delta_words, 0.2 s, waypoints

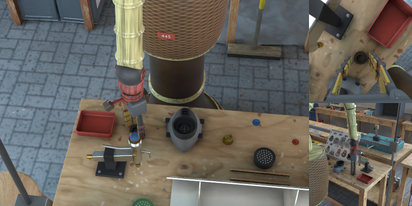R -110 1371 952, 0 100 0, -47 0 88, 58. Camera 1405, -3 79 61, 100 4 0

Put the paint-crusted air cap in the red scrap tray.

R up 4
